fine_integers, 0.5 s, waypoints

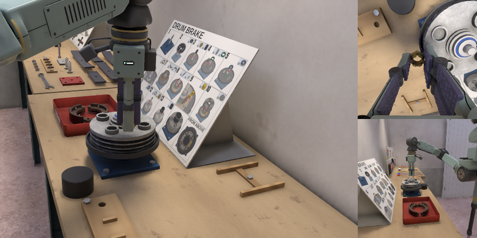R 639 -37 139, 0 1 -100, -3 100 1, 21. Base. Camera 672 -670 410, 9 92 -39, 100 -7 7
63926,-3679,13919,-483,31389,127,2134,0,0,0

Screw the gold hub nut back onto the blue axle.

62349,4607,15613,-11990,29036,147,1046,-6,-6,0
